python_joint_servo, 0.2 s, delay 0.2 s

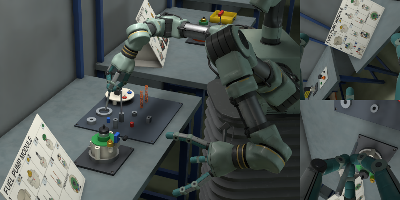R joints 86 45 -78 113 -147 108 76, 558 -208 218, 44 1 -90, -64 70 -30, 2, tips 0 -9 146, 7 4 146, -10 6 146. L joints 135 26 108 117 40 133 36, 387 480 331, 82 -43 -37, -56 -72 -41, 142, tips 0 82 147, 71 -41 147, -71 -41 147. Torso joints 382. Base. Camera 575 1543 1062, -9 -89 -46, -100 9 2
right.servo_j([1.503, 0.783, -1.361, 1.970, -2.568, 1.879, 1.329])
right.gripper.move(0.002)
right.move_thumb(0.000, -0.009, 0.146)
right.move_index(0.007, 0.004, 0.146)
right.move_middle(-0.010, 0.006, 0.146)
left.servo_j([2.361, 0.448, 1.887, 2.041, 0.698, 2.318, 0.622])
left.gripper.move(0.142)
left.move_thumb(0.000, 0.082, 0.147)
left.move_index(0.071, -0.041, 0.147)
left.move_middle(-0.071, -0.041, 0.147)
torso.move(0.382)
base.move(0.000, 0.000, 0.000)

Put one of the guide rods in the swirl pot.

right.servo_j([1.550, 0.545, -1.339, 1.809, -2.542, 1.889, 1.331])
right.gripper.move(0.000)
right.move_thumb(0.000, 0.003, 0.140)
right.move_index(-0.008, -0.003, 0.137)
right.move_middle(0.006, -0.004, 0.136)
left.servo_j([2.362, 0.449, 1.886, 2.041, 0.696, 2.318, 0.621])
